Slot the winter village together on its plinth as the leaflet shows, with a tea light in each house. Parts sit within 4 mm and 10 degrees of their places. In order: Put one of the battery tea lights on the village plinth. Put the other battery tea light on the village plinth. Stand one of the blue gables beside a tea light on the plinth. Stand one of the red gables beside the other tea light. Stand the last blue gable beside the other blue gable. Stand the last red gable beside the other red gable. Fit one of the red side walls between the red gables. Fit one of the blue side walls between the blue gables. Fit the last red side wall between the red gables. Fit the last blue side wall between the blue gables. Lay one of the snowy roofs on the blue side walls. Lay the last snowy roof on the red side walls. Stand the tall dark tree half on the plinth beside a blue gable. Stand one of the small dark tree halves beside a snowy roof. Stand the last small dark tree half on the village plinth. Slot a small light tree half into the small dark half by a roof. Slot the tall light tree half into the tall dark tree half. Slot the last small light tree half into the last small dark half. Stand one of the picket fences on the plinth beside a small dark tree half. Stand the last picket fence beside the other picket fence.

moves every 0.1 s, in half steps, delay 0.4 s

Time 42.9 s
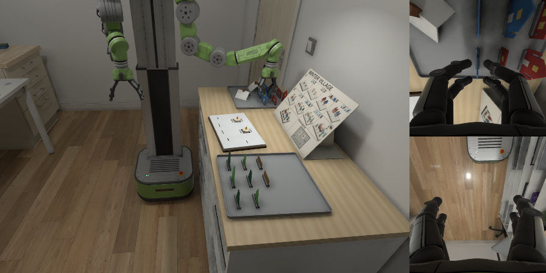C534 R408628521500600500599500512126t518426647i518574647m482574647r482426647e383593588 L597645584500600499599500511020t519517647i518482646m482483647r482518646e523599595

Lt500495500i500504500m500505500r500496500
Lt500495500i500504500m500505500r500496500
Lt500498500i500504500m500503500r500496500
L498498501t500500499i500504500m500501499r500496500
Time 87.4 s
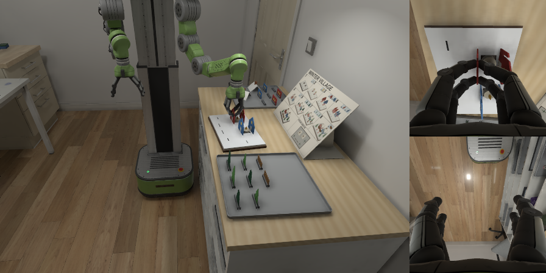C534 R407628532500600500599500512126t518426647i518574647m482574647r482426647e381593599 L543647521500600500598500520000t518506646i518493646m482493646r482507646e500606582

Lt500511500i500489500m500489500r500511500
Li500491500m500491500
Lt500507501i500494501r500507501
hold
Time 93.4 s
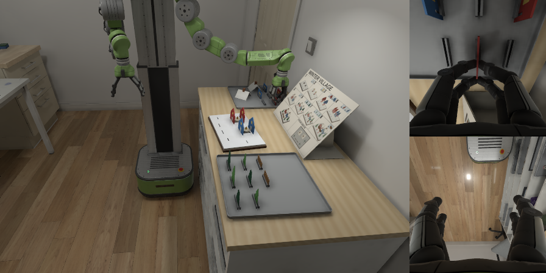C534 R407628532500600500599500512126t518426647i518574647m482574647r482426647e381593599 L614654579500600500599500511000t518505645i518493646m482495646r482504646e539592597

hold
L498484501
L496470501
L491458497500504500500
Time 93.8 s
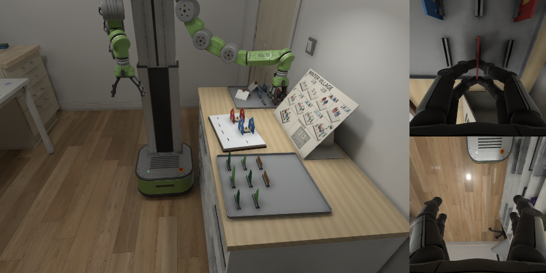C534 R407628532500600500599500512126t518426647i518574647m482574647r482426647e381593599 L614654579500600500599500511000t518505645i518493646m482495646r482504646e539592597

L481450486500510500500
L460456469500522500500
L443466454501532502500
L436474446501536502500
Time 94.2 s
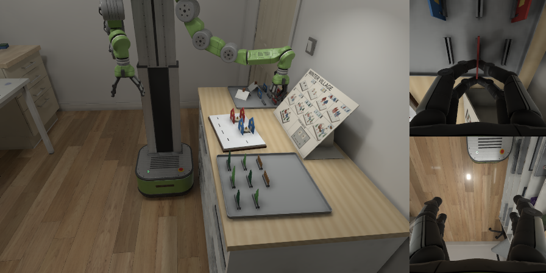C534 R407628532500600500599500512126t518426647i518574647m482574647r482426647e381593599 L614650578500600500599500510000t518505645i518493646m482495646r482504646e539592597

L435474442500538500500
L433476441500538500500
L434476443501538502500
L435476445501538502500
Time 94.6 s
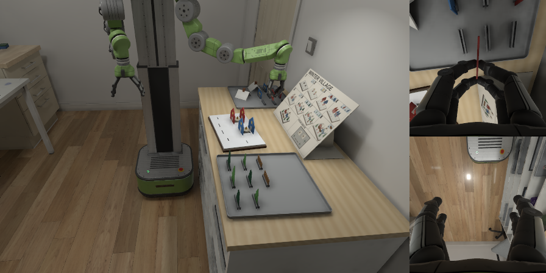C534 R407628532500600500599500512126t518426647i518574647m482574647r482426647e381593599 L605641570501600500600499492000t518505645i518493646m482495646r482504646e534592595

L434476443501538502500
L434476443499538503500
L434476443499538503500
L435476442500538500500
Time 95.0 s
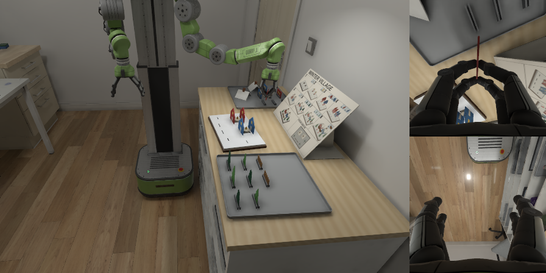C534 R407628532500600500599500512126t518426647i518574647m482574647r482426647e381593599 L593637559501600500595499468000t518505645i518493646m482495646r482504646e524593591

L435476442500538500500
L435476445499538503500
L435476445499538503500
L434482443500536500500
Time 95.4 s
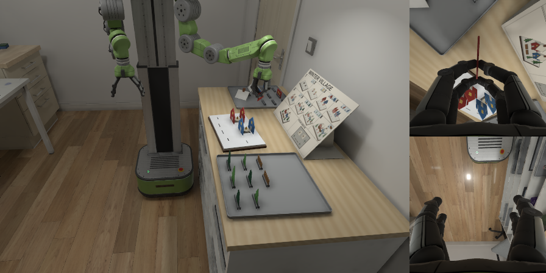C534 R407628532500600500599500512126t518426647i518574647m482574647r482426647e381593599 L577631545501600501579500439000t518505645i518493646m482495646r482504646e517591587

L434488443500536500500
Re500502500 L435494445500538500500e475482480
L438500445498538501500
L445518453498532501500
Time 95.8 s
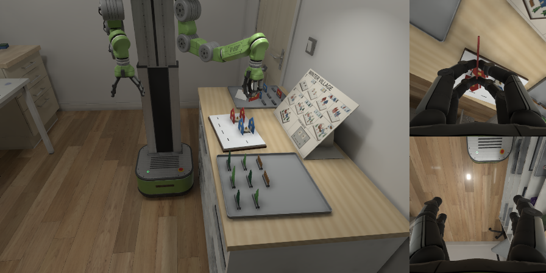C534 R407628532500600500599500512126t518426647i518574647m482574647r482426647e381593599 L563627532501600501559500419000t518505645i518493646m482495646r482504646e510587583

L453534461498524501500
L469536475500516500500
L482530488500510500500
L492518496
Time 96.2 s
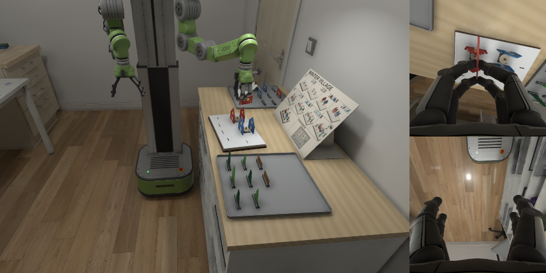C534 R407628532500600500599500512126t518426647i518574647m482574647r482426647e381593599 L551626521501600501537500407000t518505645i518493646m482495646r482504646e505585579

hold
hold
hold
L499508503501500502500
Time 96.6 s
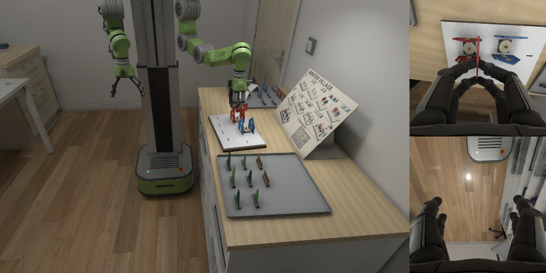C534 R407628532500600500599500512126t518426647i518574647m482574647r482426647e381593599 L544634515501600501523501403000t518505645i518493646m482495646r482504646e502589577

L499518503
L499518503501500502500
L498514501
L498516501
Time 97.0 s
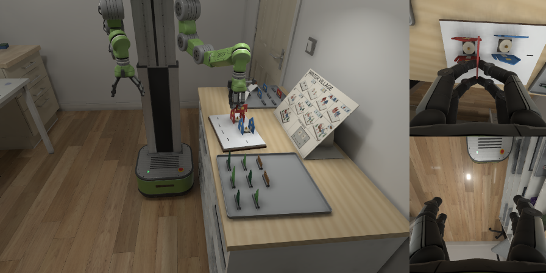C534 R407628532500600500599500512126t518426647i518574647m482574647r482426647e381593599 L544634514500600501523501403000t518505645i518493646m482495646r482504646e502589577

L498520504
L498522504
L498522501
L500518500
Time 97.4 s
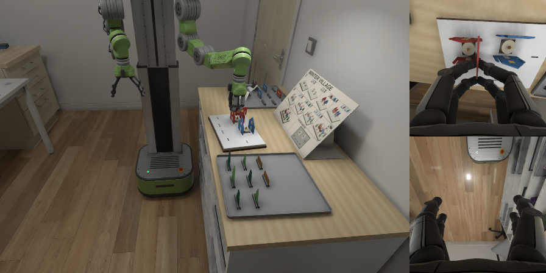C534 R407628532500600500599500512126t518426647i518574647m482574647r482426647e381593599 L544639514499600502523502403000t518505645i518493646m482495646r482504646e503591577

L498516501
L498520501
L498526504
L499522503
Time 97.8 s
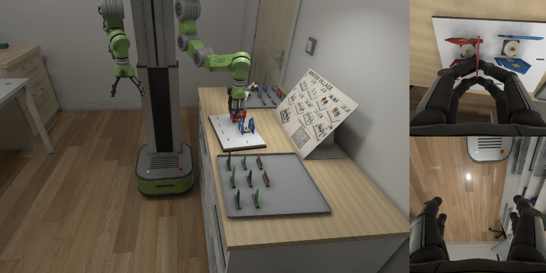C534 R407628532500600500599500512126t518426647i518574647m482574647r482426647e381593599 L544643515499600502523502403000t518505645i518493646m482495646r482504646e502593577

L498514501
L498504501
hold
hold
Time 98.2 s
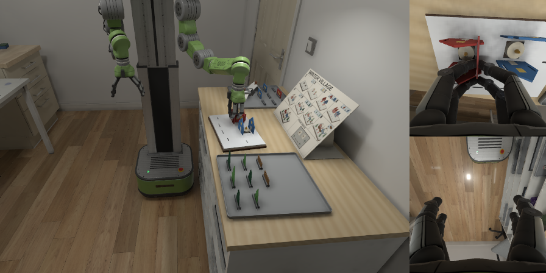C534 R407628532500600500599500512126t518426647i518574647m482574647r482426647e381593599 L544649515499600502523502403000t518505645i518493646m482495646r482504646e502595577

hold
hold
Lt500488494i500519490m500518490r500482490
Lt500501500i500501500m500501500r500499500
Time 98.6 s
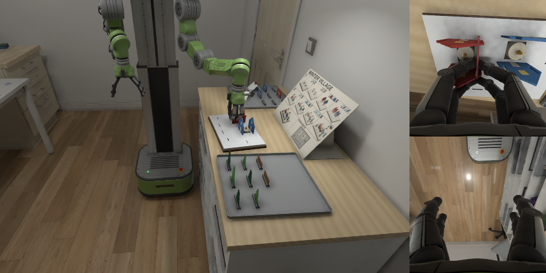C534 R407628532500600500599500512126t518426647i518574647m482574647r482426647e381593599 L544650515499600502523502403000t518505645i518493646m482495646r482504646e502596577

Li500499500m500499500r500501500
Lt500501500i500498500m500499500r500501500
Lt500501499m500499499r500501499
Lt500502499i500498499m500498499r500502499
Lt500508500i500493500m500493500r500508500
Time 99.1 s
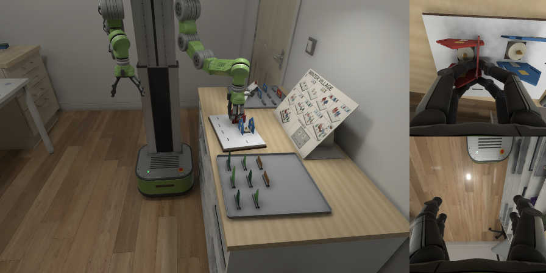C534 R407628532500600500599500512126t518426647i518574647m482574647r482426647e381593599 L544650515499600502523502403000t518506646i518493646m482494646r482505646e502596577

hold
Lt500505501i500496501m500494501
hold
Lr500502500
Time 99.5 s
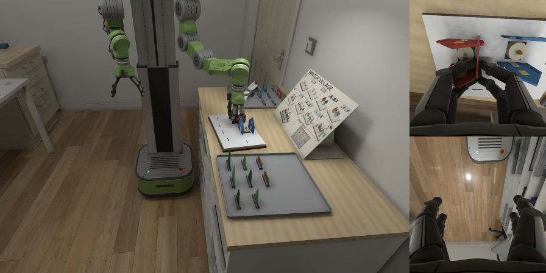C534 R407628532500600500599500512126t518426647i518574647m482574647r482426647e381593599 L544650515499600502523502403003t518509645i518490646m482492646r482507646e502596577

L498496501
L498482501
L498460501
L499436506500498500500
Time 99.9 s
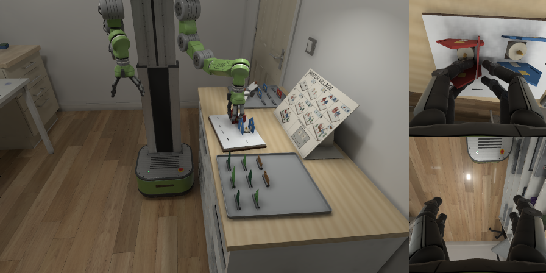C534 R407628532500600500599500512126t518426647i518574647m482574647r482426647e381593599 L544650515499600502523502403015t518515646i518485647m482485646r482515646e502596577

L502412511500496500500
L513420527500488500500
L531452554500476500500
L541482573500466500500
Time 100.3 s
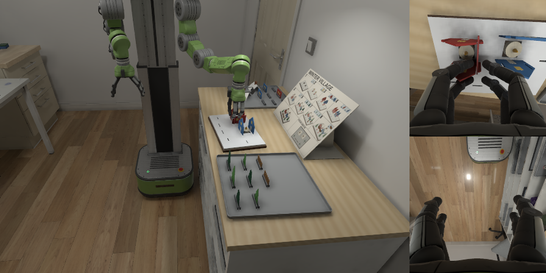C534 R407628532500600500599500512126t518426647i518574647m482574647r482426647e381593599 L544644515499600502524502403015t518515646i518485647m482485647r482516646e502595577

L546494580500462500500
L546502580503462501500
L546506580503462501500
L544510578502462499500
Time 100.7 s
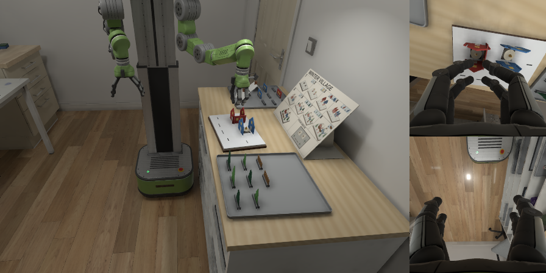C534 R407628532500600500599500512126t518426647i518574647m482574647r482426647e381593599 L549631523499600501536501407015t518515646i518485647m482485647r482516646e503588580

L544512578502464499500
L544514578502464499500
L543514580502462499500
L543514580500462500500
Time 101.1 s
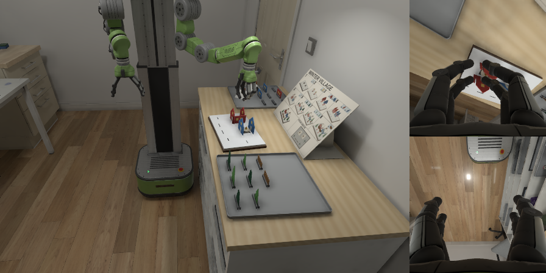C534 R407628532500600500599500512126t518426647i518574647m482574647r482426647e381593599 L559632540499600501561501421015t518515646i518485647m482485647r482516646e504590588

L546512580499464498500
L546514580501464497500
L544514578502462499500
L543514577502462499500
